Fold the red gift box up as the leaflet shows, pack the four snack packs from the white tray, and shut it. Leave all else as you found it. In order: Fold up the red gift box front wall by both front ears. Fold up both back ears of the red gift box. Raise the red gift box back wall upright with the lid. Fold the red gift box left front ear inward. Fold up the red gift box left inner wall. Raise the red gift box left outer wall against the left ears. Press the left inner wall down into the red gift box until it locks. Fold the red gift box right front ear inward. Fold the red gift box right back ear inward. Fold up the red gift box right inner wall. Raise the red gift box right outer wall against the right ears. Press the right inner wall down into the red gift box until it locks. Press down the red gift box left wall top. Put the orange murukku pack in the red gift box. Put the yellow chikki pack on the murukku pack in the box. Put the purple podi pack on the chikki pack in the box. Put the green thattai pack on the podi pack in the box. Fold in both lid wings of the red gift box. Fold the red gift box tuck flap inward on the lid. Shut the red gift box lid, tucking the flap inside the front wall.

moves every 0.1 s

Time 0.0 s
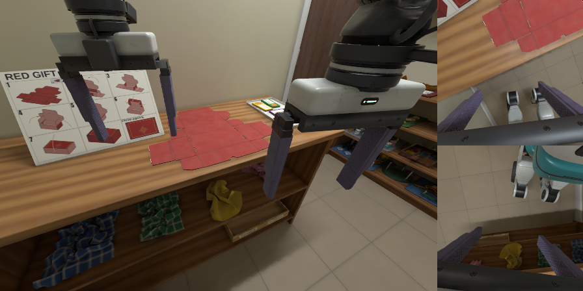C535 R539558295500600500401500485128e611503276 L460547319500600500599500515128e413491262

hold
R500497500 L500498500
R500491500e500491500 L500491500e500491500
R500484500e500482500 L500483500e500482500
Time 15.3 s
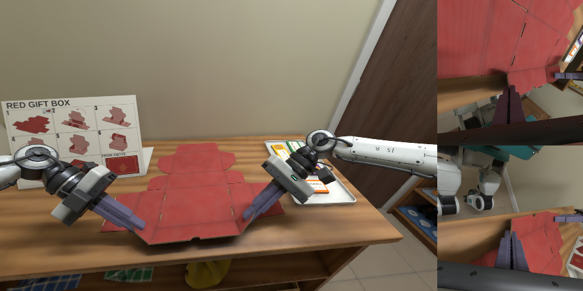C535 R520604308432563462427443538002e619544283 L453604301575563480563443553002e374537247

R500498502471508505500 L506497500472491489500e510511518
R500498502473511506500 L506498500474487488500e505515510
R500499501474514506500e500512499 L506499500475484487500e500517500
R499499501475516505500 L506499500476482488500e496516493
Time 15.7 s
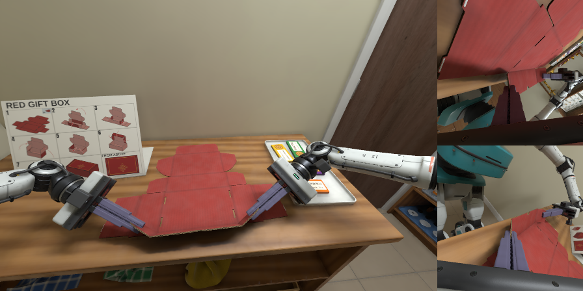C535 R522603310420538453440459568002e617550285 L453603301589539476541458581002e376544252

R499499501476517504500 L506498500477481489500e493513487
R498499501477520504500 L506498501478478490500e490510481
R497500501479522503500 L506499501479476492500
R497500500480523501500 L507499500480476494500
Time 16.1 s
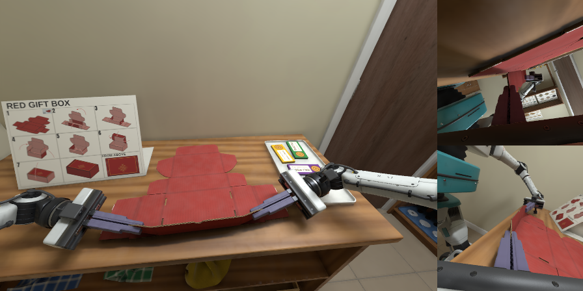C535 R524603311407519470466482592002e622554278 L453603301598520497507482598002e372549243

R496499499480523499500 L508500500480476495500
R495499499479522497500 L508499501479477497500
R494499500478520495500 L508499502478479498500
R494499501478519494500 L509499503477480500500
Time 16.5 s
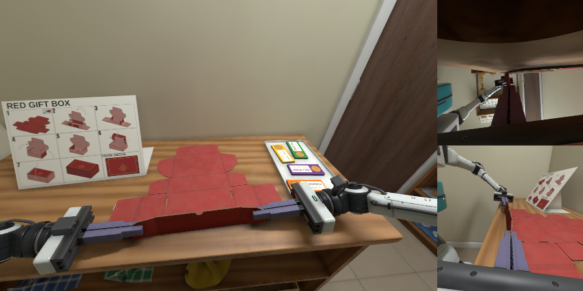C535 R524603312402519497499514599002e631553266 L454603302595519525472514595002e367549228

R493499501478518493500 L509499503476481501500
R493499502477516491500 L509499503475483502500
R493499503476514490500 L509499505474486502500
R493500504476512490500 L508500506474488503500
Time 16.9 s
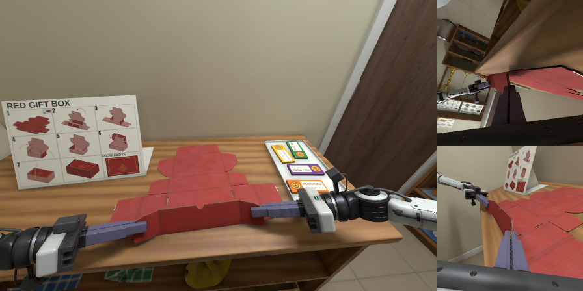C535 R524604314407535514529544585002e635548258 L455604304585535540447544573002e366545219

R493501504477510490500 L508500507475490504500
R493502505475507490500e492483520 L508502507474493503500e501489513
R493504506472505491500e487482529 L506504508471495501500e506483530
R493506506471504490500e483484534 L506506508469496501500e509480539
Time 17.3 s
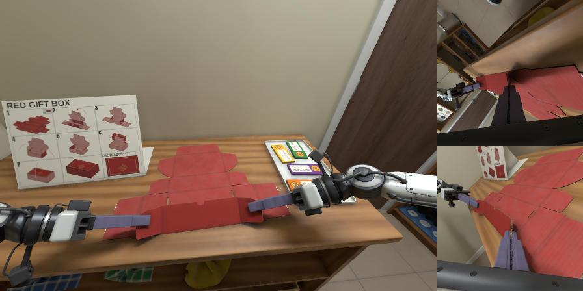C535 R523604318416554508548565559002e632541264 L455604307578554532437565543002e367539225

R492507506472503490500 L505507509470496502500e511486539
R493506503481502494500 L505506505480498501500e509495528
R494504500492500498500 Le504500512
hold
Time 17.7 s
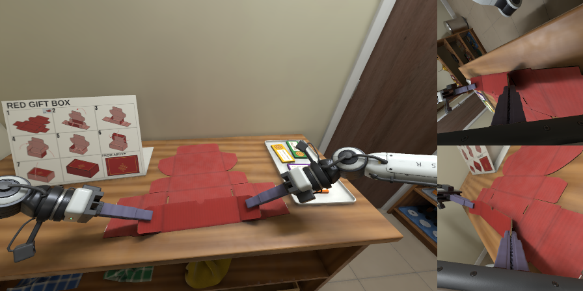C535 R522605320421561501555571544002e627537272 L455605310575561524434570527002e369534234

R495504496496498500500
R496502493504497503500 L506503495505502498500e497512493
R497499490515495507500 L506500492517504497500
R497498488522494510500 L506498489524505496500
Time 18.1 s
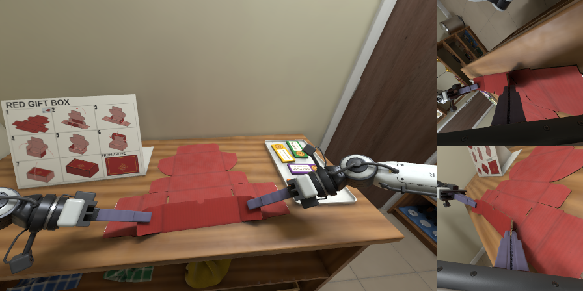C535 R523604318417555508548565558002e630539267 L455604308578555532437565542002e367538228

R497497487525494510500 L506497488527506497500
R497497487524492511500 L506498489526508496500
R497498488522489511500 L506498491524510495500
R497498490521487511500 L506498492523513495500
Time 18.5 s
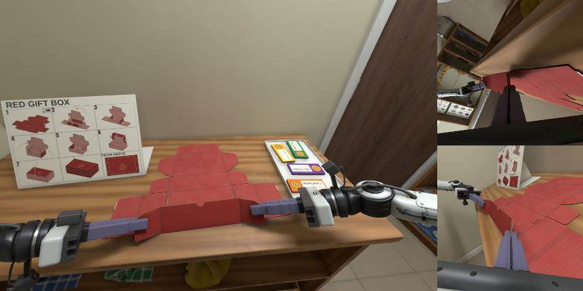C535 R524603315408537514531546583002e635546257 L455603304584537540446546571002e366546217

R496498490522485511500 L506498492524514496500
R496498491522483510500 L506498492524517496500
R495498492521480509500e490508522 L506498493523519497500
R495498493521479507500 L507498494522521498500
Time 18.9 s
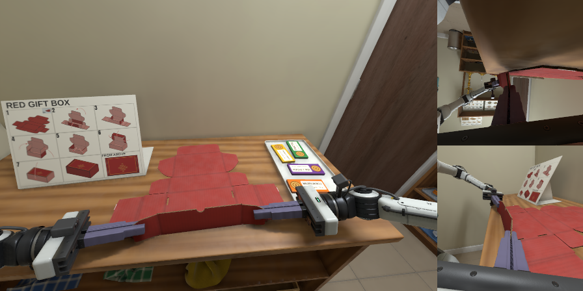C535 R525603312402520500504519598002e633551261 L454603302593521529467518593002e366551221

R495498493522479505522 L508498494522522500522
R494499493516484504500 L508498495516516501500
R493499496507492501500 L507498498507508501500
R495499498502497500500
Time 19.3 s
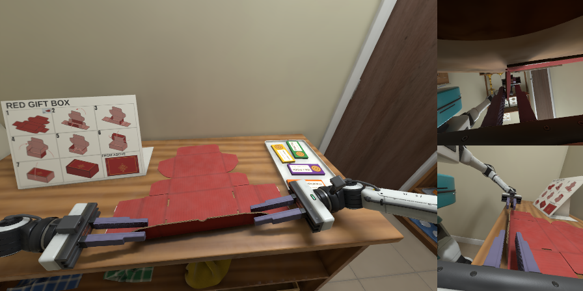C535 R524603310402517486486501599024e629554268 L456603300597517515484500599023e368554228

hold
L500500500
hold
R506499501501500492500 L494499499499501507500
R515497502503500481500 L485498497498501518500
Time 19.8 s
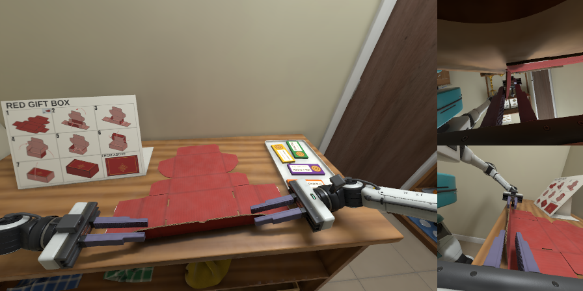C535 R525603310403522485485500599024e630553267 L456603300597522514486500599024e368553228

R525495503504500473500 L475496495497500527500
R533495504504499467500 L468495495495500533500
R528497504503500474500 L472496497496500526500
R514499503502501488500 L486499500498499512500
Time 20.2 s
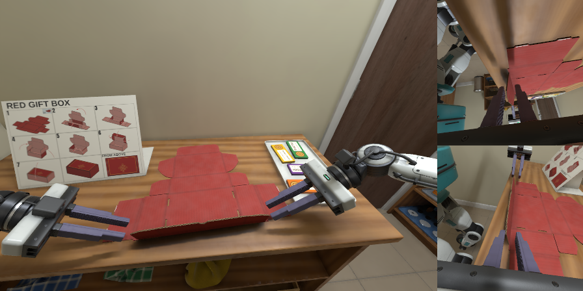C535 R535601312419557488485500599024e633544261 L445601298581557512485500599024e366544221

L497501500499500503500
hold
R499500500499500500540 L500500500500500500540
R503493510494506494540 L497489508506506506540
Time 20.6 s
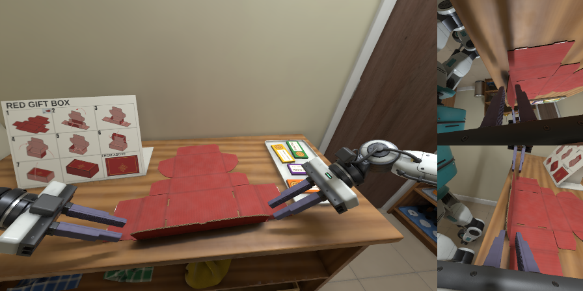C535 R537601312422561489486500599024e633543261 L443601298578562512485500599024e366544221

R508482524485515485540e499496506 L492473521515516515540e504485523
R505480535480522480540e484480530 L496468532520523520540e509477538
R495488538479525479540e474470542 L505476537520526521540e515478550
R485494541482527479529 L513488541518527521540e522481556
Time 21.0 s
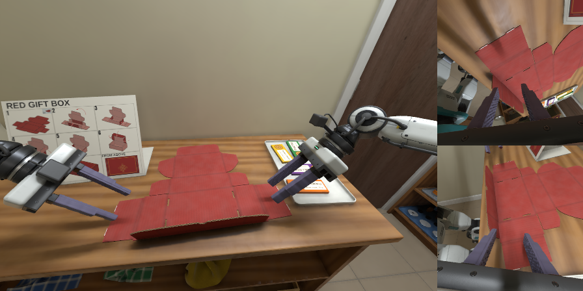C535 R538594326438578491518525595070e627536273 L442590310562578508519475595062e370536236

R479502540483529479500 L518496543517528520540e530482559
R476506540486530480500 L518504544515529520540e537484558
R475508540488531480500 L515511544513530520527e543487555
R476512538490532480500 L512520543511531519500e547494551
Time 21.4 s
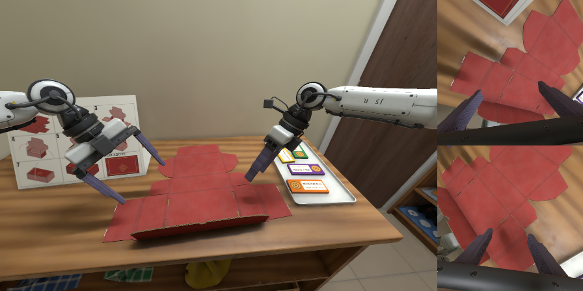C535 R528596343462592494565532569080e605525292 L449590330538592504566470568128e385529262

R477516534493533481500 L509528541509532519500e549501545
R480526526495533481500 L509538532507533519500e549508539
R484538515497533481500 L511545522505533519500e546513531
R490533506499525486500 L508537513503524514500e534509520
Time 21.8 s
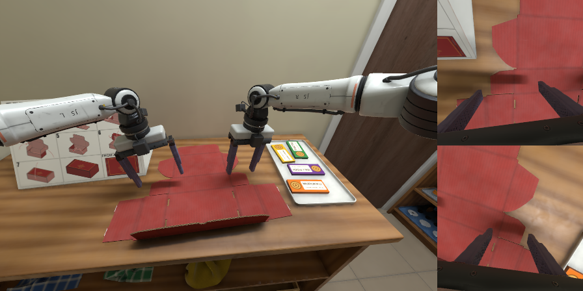C535 R519607354489599498596511525080e577522303 L453605344511599500597489524128e407532280

R496516502501511494500 L504517505502510506500e514504508
R500504500501503499500
hold
L500501500500500500500
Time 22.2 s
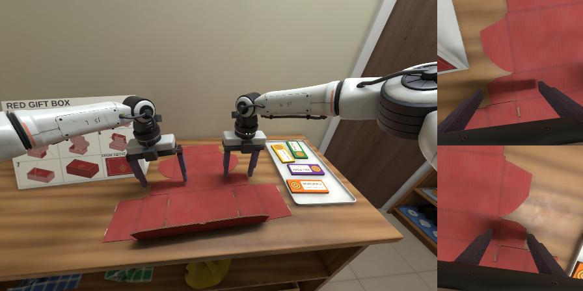C535 R518610355494600499599506515080e573522304 L454610345506600501599494515128e410533282

L500501500
R500501500 L500502500
R501506502 L501507502
R502511504 L503512503
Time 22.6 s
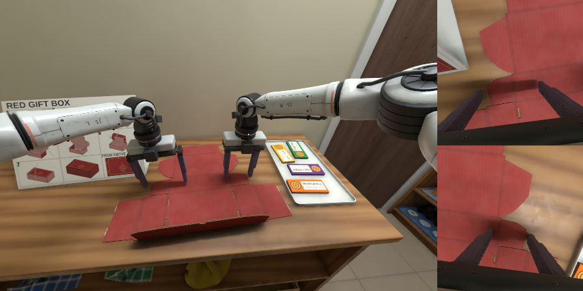C535 R518612355494600499599506515080e573523304 L455611346506600501599494515128e411534282

R501510503500499500500 L503511502
R498506500 L503507500
R495503499 L505503500500499500500
R493502498 L507502501
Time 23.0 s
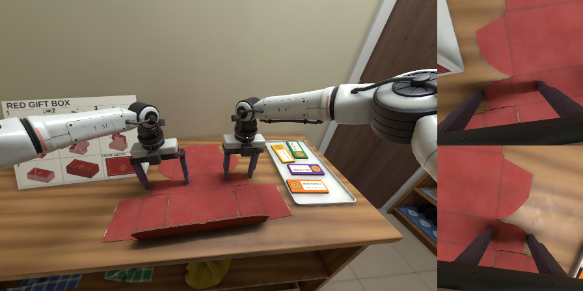C535 R518614356495600499599505516081e572525305 L456614346505600501599495515128e413535283

R493498499499500502500 L506498501
R495493499499500503500 L504493501500500497500
R496487499499500505500 L504486500501500494500
R494483499499500507500 L505481500502500493500
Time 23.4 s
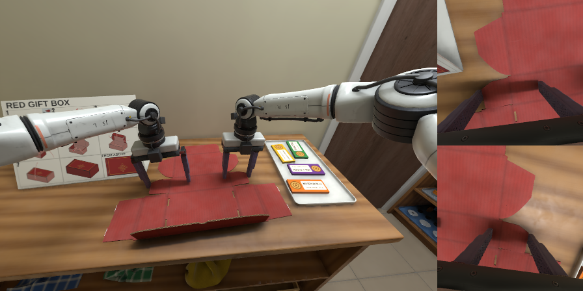C535 R517612356492600498598508515081e573524304 L457611346508600501598492515128e412534282

R492482499499500508500 L508479501501500492500
R492483498499500507500 L508482501501501492500
R499492499499500506500 L501492500501501494500
R507504501499500504500 L493504499501500496500
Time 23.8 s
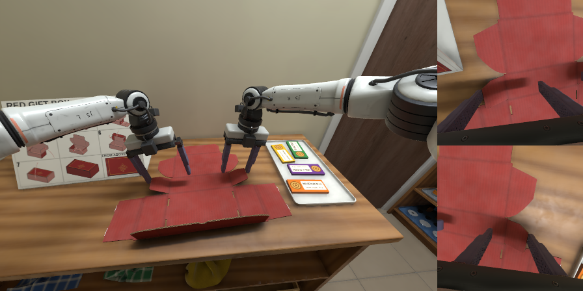C535 R516606355483598497597517515080e577523303 L458605347517599503597483515128e408533281

R511516502499500503500 L490515499500500497500
R507519501500500503484 L493519499500500497500
R499512500500500504500 L500511500500500496500
R494500499499500506472 L505499501501500495500
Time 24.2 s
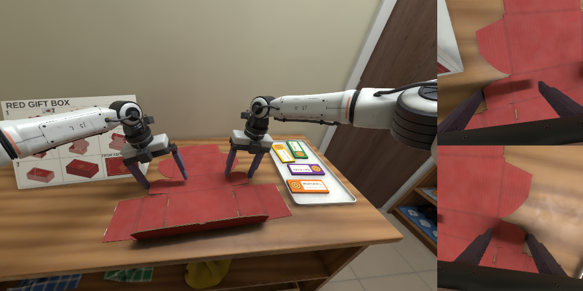C535 R518612356478597496596522515077e581527303 L456611346522598503596478515128e404537279

R495490499498500511500 L506489500501500494500
R495484499497500516482 L510483500501500491500
R495482499496499519500 L513481501501500491500
R492484498494498519485 L517482501501501493500
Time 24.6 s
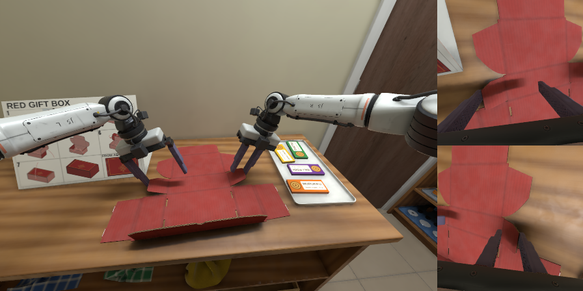C535 R518606356459591492590541514039e589531302 L457605347530595505594469515128e401537277

R496491499494498515500 L518485502500501498500
R497496500495498512500 L520487502500500502500
R497497500496498511500 L522489503500500504500
R497499500496498510489 L524492504500500503500
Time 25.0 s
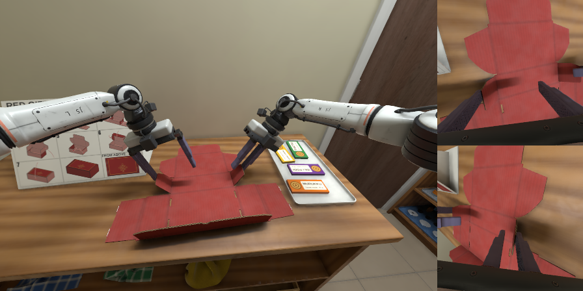C535 R516603356443580484580559513024e591538302 L465599348528596505595471514128e407533280

R496505500495497508500 L525496503e519494508
R494511499494496506500 L524499503500500498500e515496506
R495513498495496503500 L522503504500500496500e511504505
R497514499496497500486 L520508503501500495500e507508505
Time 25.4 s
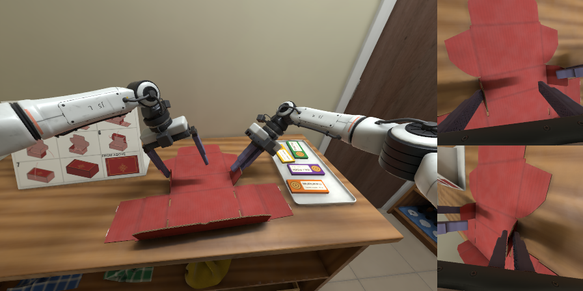C535 R515607355437573474573567511014e585544304 L476598349530595504594470515128e414533283

R500511503 L517512503501500495500
R502506505 L514514502501500495500
R503505504 L510516501501500496500
L506513501
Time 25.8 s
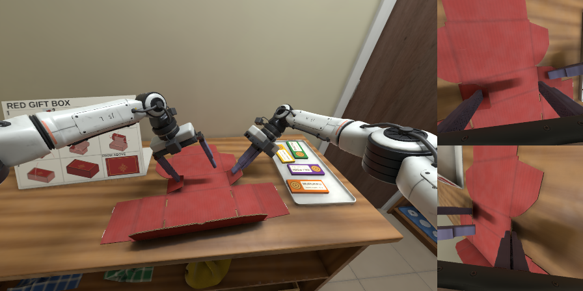C535 R515609356437572472572568512002e580547305 L482604350536593506592464514128e416537284

L498499500
L491484500499500502500
L482480499499500505500
L477487494499500508500
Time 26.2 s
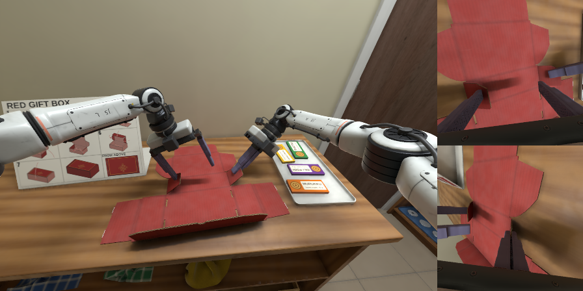C535 R515609356436572472572568512002e580547305 L478600350533594505593467514128e415534284

L471501483498500512500
L471512472497500515460
L478518462497500515460
L481518458499500513460
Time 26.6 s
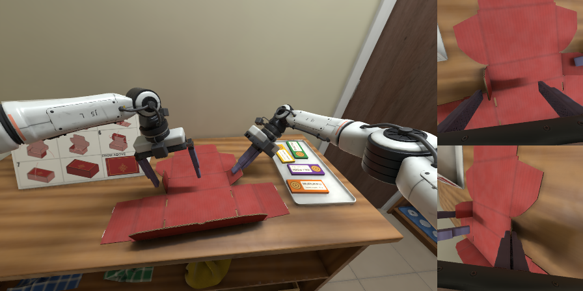C535 R515609356436572472572568512002e580547305 L468602341516599503598484515128e409530280

L473516465505500510500
L464513474509499508460e466489476
L460512478511499507460
L464511480511500506460
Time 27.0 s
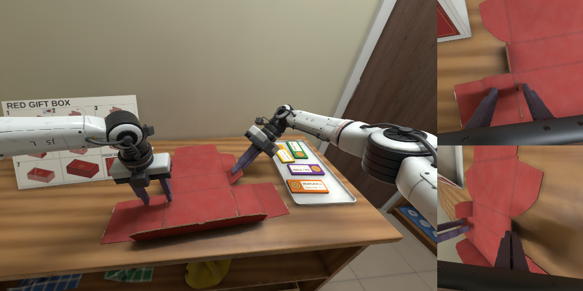C535 R515609356436572472572568512002e580547305 L453609325499599515599498516048e395526270

L480512488506500503460
L495513496501500501472
L500512500
L500510501
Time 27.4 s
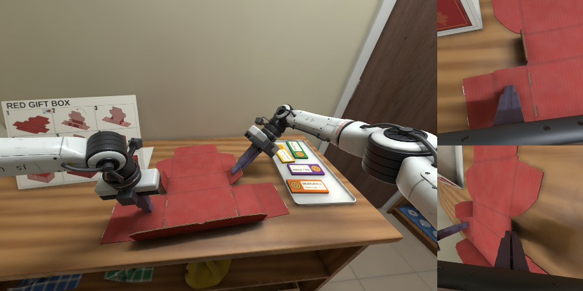C535 R515609357436572472572568512002e580547305 L447614321497598521599500515000e390527267

hold
hold
R500502500508500500500
R498499498517499501500
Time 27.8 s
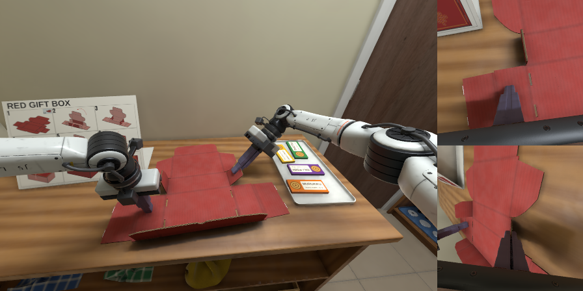C535 R515608357436573475572568515002e584546305 L448614322497598521599500515000e390527267

R497497497521499502500
R498497495524499503500e546488478
R499496494527498506500e546493474
R500497492528497509500e543503472
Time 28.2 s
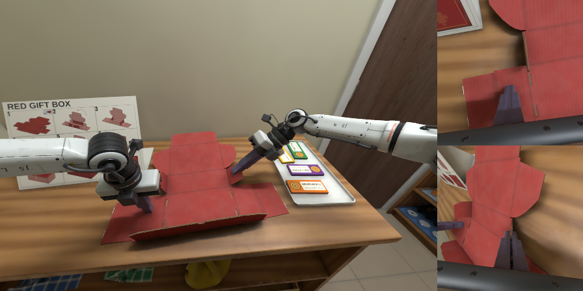C535 R514606355433574497569563535002e604541295 L447614322496598521599500515000e390528267

R500497491526496510500
R500498490526495509500
R500499490525493510500
R501500490524490511500
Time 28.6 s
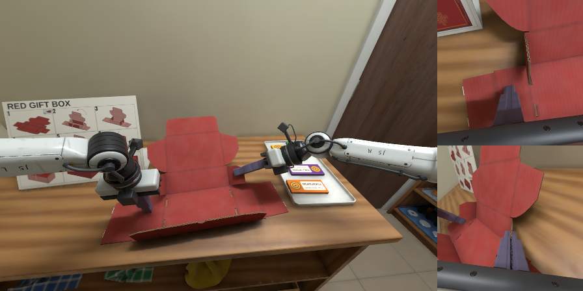C535 R516604351421556523555552565002e619548283 L447614322496598521599501515000e390527267

R501501490524489510500
R501501490524488509500
R501501490524487508500
R501502490525487507500
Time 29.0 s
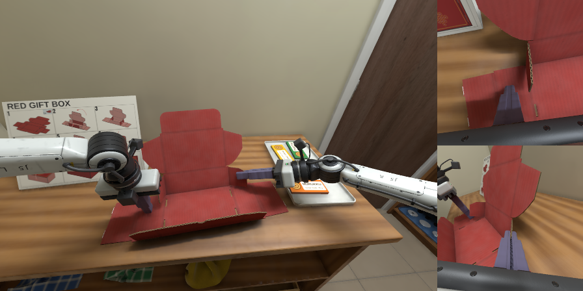C535 R517603348409533526537532587002e623562274 L447614322496598521599501515000e390527267

R500503490525487505500
R500503490525487504500
R500504491523488502516
R499504494514493500500
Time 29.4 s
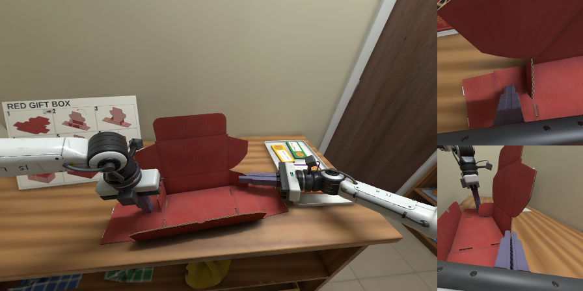C535 R518604345403515520520501598002e621573270 L447614322496598521599501515000e390527267

R498503496
hold
hold
hold
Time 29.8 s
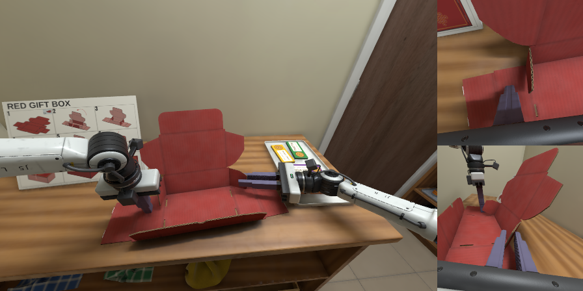C535 R518604344403516518518497598019e621574270 L447614322496598521599501515000e390527267

hold
hold
R497501500499499500500
R492500499497499499500
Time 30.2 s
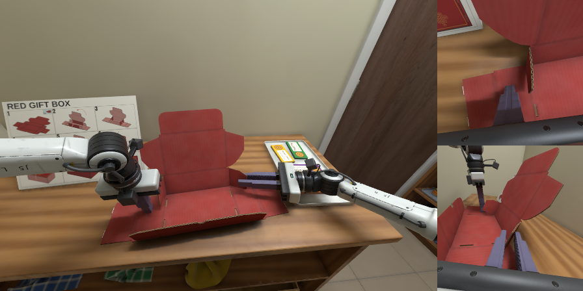C535 R518604344403516518518497598019e621574270 L447614322496598521599501515000e390527267

R484500498497498499500
R476501500
R472504500499495500500e486504517 L502508500
R476504497499490500500
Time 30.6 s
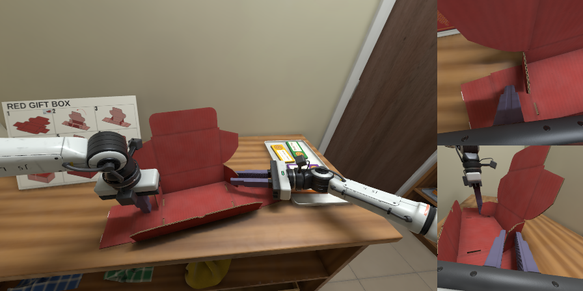C535 R511603346403516516516501599023e618574274 L446614321495598520599502516000e390527267

R480504495500487499495 L504508501
R481505493500485499500
R481505492500483499490
R486502495500482498500
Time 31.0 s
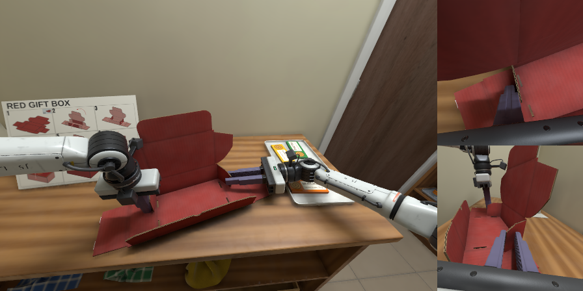C535 R506604345401516499499500600020e610575282 L446614321495598520599502516000e390527267

R486503492500481498490
R485504492500485499490
R485504491500490499500
hold
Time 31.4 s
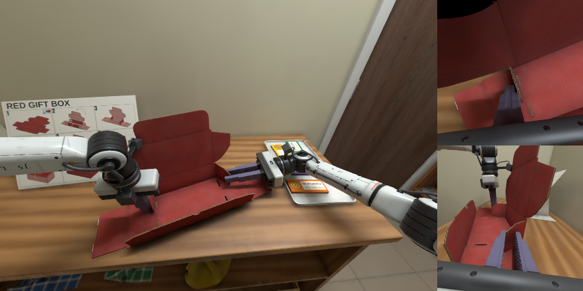C535 R505604347402516489488499599020e602575288 L446614321495598520599502516000e390527267

R488505489
R489508489
R488509489
R488508489
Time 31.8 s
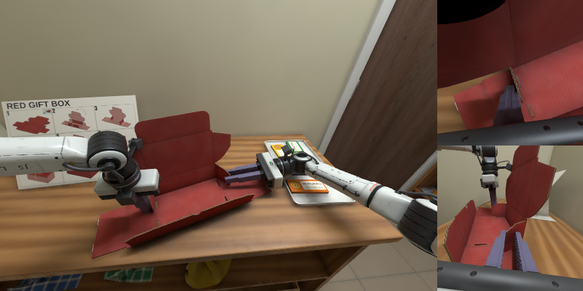C535 R505604347402515489488499599020e601576288 L446614321495598520599502516000e390527267

hold
hold
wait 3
R494503492499496499500 L502507501
R499501496500499500500 L501508500
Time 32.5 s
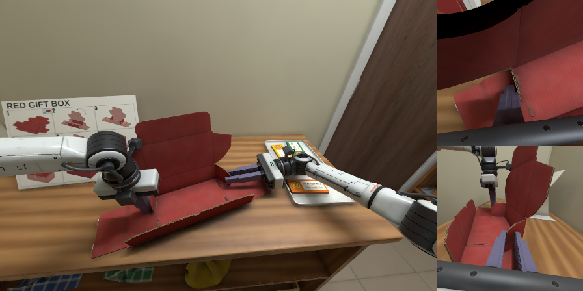C535 R506605347402515490490499599019e602576288 L446614321495598520599502515000e390527267

R502500496500499500500 L502508501
R503500495500497500491 L503508501
R506501495499496499492 L505508502
R509501495499496499492 L507508503
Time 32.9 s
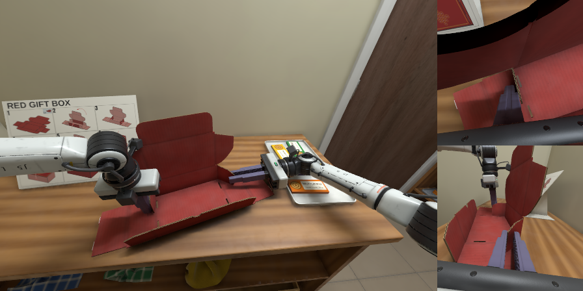C535 R509604346402515490490499599015e604576286 L447614321495598520599501515000e390527267

R511501496500497499493 L508508503
R512501498 L509508503
R510502496500497500495 L510508503
R510501497499497500495 L511508504
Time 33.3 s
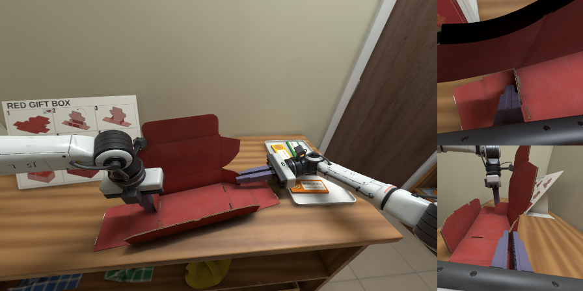C535 R516605346402516488488500599008e606575285 L449614322495598520599502516000e392527269

R510501498499497499500 L511508504
R509501497 L511508504
R506501497 L510508503
R505501497500497500500 L510508503
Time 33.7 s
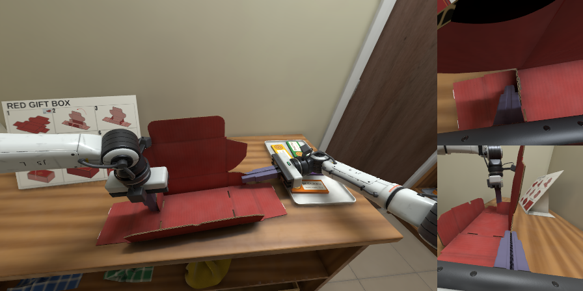C535 R520604345402517487487500599002e608574285 L452614323495598520599502515000e394527271

R504501498 L509508503500501498500
R503501500 L508508502
R501501500500499499500 L507508502
hold
